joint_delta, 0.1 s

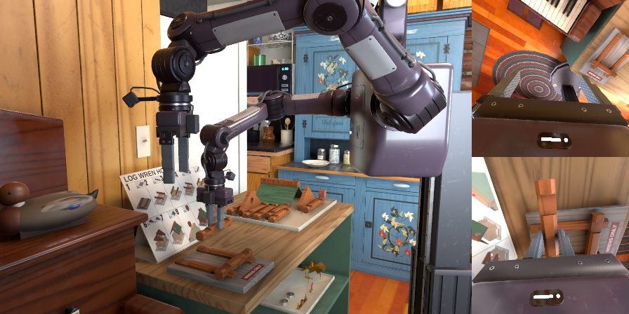R joints 90 22 -109 77 -71 4 80, 540 -116 110, 0 0 -100, -91 42 0, 26. L joints 136 34 -139 81 -77 39 125, 553 308 361, 0 0 -100, 0 -100 0, 110. Torso joints 844. Base. Camera 367 1043 499, 9 -99 -14, -100 -9 -1

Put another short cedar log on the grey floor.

R480398490359509530470474 L500501500501500500500500 B500500500
